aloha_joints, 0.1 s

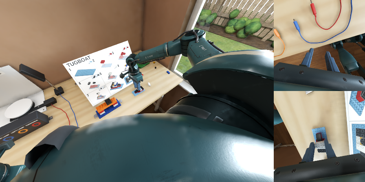R joints 79 52 -107 89 -87 75 -52, 418 -302 825, -25 1 -97, 97 -3 -25, 31. L joints 94 77 -124 132 70 -67 -153, 295 299 869, 0 -2 -100, -52 -85 2, 38. Torso joints 429. Base. Head -37 54. Camera 88 -45 1348, 47 -36 -80, -61 -79 0
[1.643, 1.339, -2.167, 2.298, 1.227, -1.163, -2.668, 0.34, 1.382, 0.902, -1.874, 1.554, -1.519, 1.318, -0.903, 0.28, 0.429, 0.000, 0.000, 0.000, -0.653, 0.934]

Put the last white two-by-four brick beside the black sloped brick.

[1.642, 1.338, -2.167, 2.298, 1.228, -1.163, -2.668, 0.34, 1.371, 0.897, -1.878, 1.549, -1.532, 1.303, -0.898, 0.00, 0.429, 0.000, 0.000, 0.001, -0.652, 0.933]
